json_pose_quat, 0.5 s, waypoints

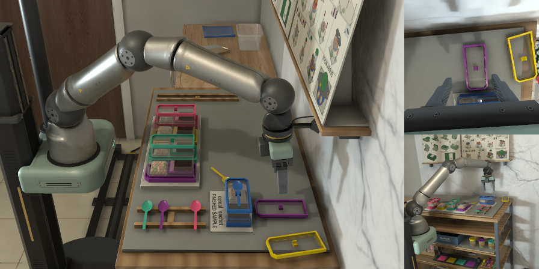R 636 -328 106, 12 0 -99, 0 -100 0, 73. Base. Camera 458 -1236 799, -1 85 -53, 100 1 0
{"arm": {"position": [0.636, -0.328, 0.106], "rotation": [0.001, -0.998, -0.002, -0.059], "gripper": 0.073}, "base": [0.000, 0.000, 0.000]}

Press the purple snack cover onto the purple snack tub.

{"arm": {"position": [0.643, -0.339, 0.069], "rotation": [-0.001, -1.000, -0.002, -0.015]}}
